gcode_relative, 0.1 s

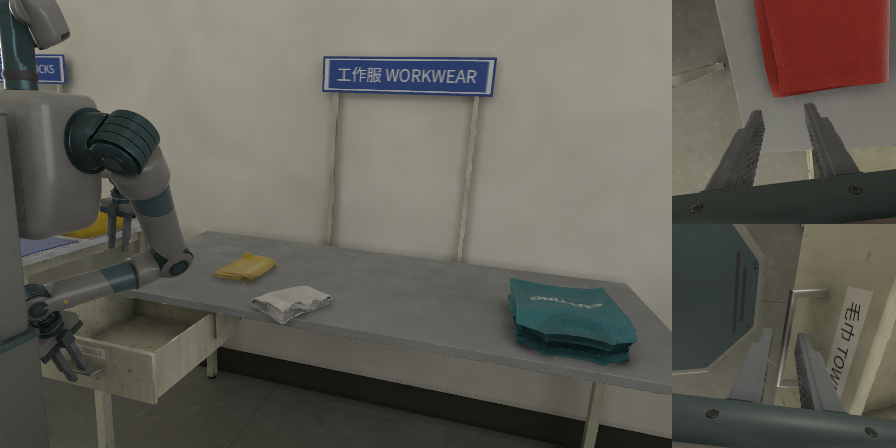R 153 26 690, 40 0 -92, 92 0 40, 26. L 573 244 905, 0 12 -99, 0 -99 -12, 45. Base. Camera -726 -924 1375, 94 27 -22, 28 -96 5

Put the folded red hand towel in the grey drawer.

T1 G91 G1 X-2.2 Y0.6 Z5.3 A0.0 B1.3 C0.0 S25.7
